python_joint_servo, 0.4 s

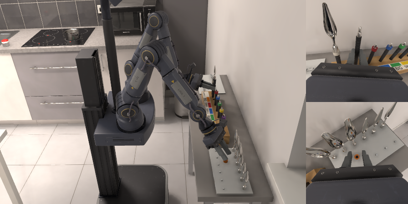R joints -9 26 -42 109 -27 3 29, 512 -446 51, 54 -31 -79, -50 -87 0, 31. L joints -41 37 -16 131 18 -55 165, 511 21 127, 94 -24 -26, -25 -97 1, 12. Torso joints 519. Base. Camera 288 -1411 916, -7 85 -52, 100 5 -5
right.servo_j([-0.164, 0.462, -0.729, 1.901, -0.478, 0.055, 0.498])
right.gripper.move(0.031)
left.servo_j([-0.718, 0.642, -0.282, 2.284, 0.321, -0.966, 2.880])
left.gripper.move(0.012)
torso.move(0.519)
base.move(0.000, 0.000, 0.000)

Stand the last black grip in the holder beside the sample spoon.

right.servo_j([-0.167, 0.460, -0.732, 1.901, -0.478, 0.058, 0.499])
left.servo_j([-0.680, 0.688, -0.253, 2.274, 0.296, -1.047, 2.888])
left.gripper.move(0.000)
